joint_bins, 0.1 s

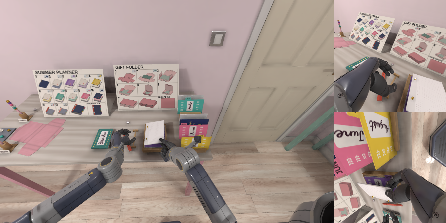R joints -30 1 5 103 2 -58 163, 499 -10 71, 80 58 -15, -1 -23 -97, 0, tips 15 40 124, 25 53 125, 7 53 125, -10 43 56, -22 41 51. L joints 69 42 -116 105 -24 -54 134, 533 147 83, 60 -48 -65, -70 -70 -13, 29, tips 15 -25 124, 24 -69 125, 6 -69 125, -10 -40 66, -21 -39 59. Torso joints 601. Base. Camera 114 -6 665, 71 -6 -70, -8 -100 0

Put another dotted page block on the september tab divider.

128 132 128 127 125 121 129 0 128 128 128 128 128 128 128 128 128 128 128 128 128 128 128 128 128 128 128 128 128 128 78 128 128 128 128 128 128 128 128 128 128 128 128 128 128 128 128 128 128 128
